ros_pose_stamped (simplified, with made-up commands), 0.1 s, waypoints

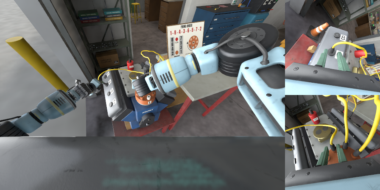R 554 -1 984, 76 0 -65, 1 -100 1, 26. L 631 324 892, 82 -5 -57, 40 -66 63, 32. Base. Head 0 52. Camera 116 0 1415, 62 0 -79, 0 -100 0
right_pose: {position: {x: 0.5542, y: -0.0009, z: 0.9838}, orientation: {x: 0.908, y: 0.004, z: 0.420, w: 0.003}}
right_gripper: {position: 0.0257}
left_pose: {position: {x: 0.6311, y: 0.3236, z: 0.8922}, orientation: {x: 0.813, y: 0.352, z: 0.413, w: 0.211}}
left_gripper: {position: 0.0316}
base: {forward: 0.0000, left: 0.0000, turn_left: 0.000}
head: {pan: -0.001, tilt: 0.906}

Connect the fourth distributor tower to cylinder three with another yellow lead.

right_pose: {position: {x: 0.5342, y: -0.0009, z: 1.0038}, orientation: {x: 0.907, y: 0.003, z: 0.422, w: 0.007}}
left_pose: {position: {x: 0.6011, y: 0.3337, z: 0.9222}, orientation: {x: 0.857, y: 0.220, z: 0.442, w: 0.147}}
base: {forward: -0.0001, left: 0.0001, turn_left: 0.000}
head: {pan: 0.006, tilt: 0.910}
